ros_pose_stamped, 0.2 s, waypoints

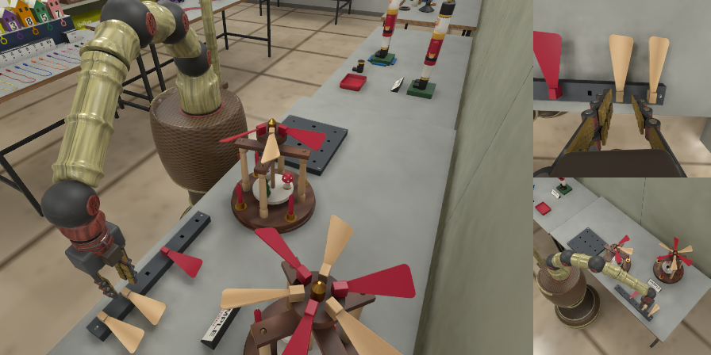R 319 -691 77, -7 0 -100, 8 -100 -1, 34. Base. Camera 814 -846 726, -38 65 -66, 87 48 -3
pose: {position: {x: 0.3185, y: -0.6914, z: 0.0768}, orientation: {x: -0.999, y: -0.039, z: 0.034, w: 0.004}}
gripper: {position: 0.0340}
base: {forward: 0.0000, left: 0.0000, turn_left: 0.000}

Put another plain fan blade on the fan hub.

pose: {position: {x: 0.3188, y: -0.6910, z: 0.0779}, orientation: {x: -0.999, y: -0.039, z: 0.033, w: 0.001}}
base: {forward: 0.0001, left: -0.0001, turn_left: 0.000}
